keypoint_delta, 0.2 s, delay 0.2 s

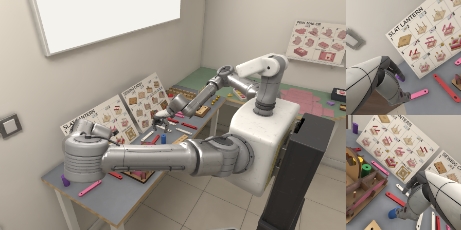R -61 803 1133, 0 100 -1, -93 0 37, 28, tips 14 20 134, 16 81 135, 7 47 80, -11 43 72. L -360 747 797, -1 100 0, 86 1 -52, 24, tips 14 -23 134, 17 -78 135, 7 -47 80, -11 -43 72. Base. Camera 1720, 1 52 85, 100 -2 0

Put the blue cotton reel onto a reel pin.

R518511521494500496508501505t500500500m500500500r500499499 L500500500504500498497500503t499500500i500500500m500500500r500500500 B500500500
